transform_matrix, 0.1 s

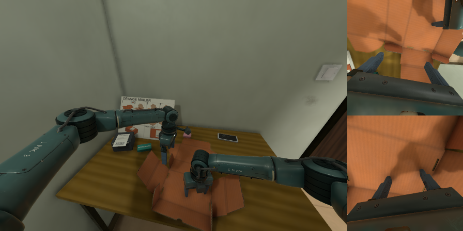R 419 -29 15, 0 0 -100, 32 -95 0, 75. L 517 115 130, -10 1 -100, -99 11 10, 110. Base. Head 11 29. Camera 117 17 572, 86 16 -49, 18 -98 0
right matrix: 0.947 0.320 -0.002 0.419 0.320 -0.947 -0.001 -0.029 -0.002 0.000 -1.000 0.015; gripper: 0.075
left matrix: -0.110 -0.989 -0.098 0.517 -0.994 0.109 0.010 0.115 0.000 0.098 -0.995 0.130; gripper: 0.110
base: 0.000 0.000 0.000
head: 0.184 0.509

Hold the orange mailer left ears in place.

right matrix: 0.946 0.323 -0.011 0.417 0.323 -0.946 -0.006 -0.031 -0.012 0.002 -1.000 0.006
left matrix: -0.109 -0.975 -0.196 0.548 -0.994 0.108 0.018 0.113 0.003 0.197 -0.980 0.112
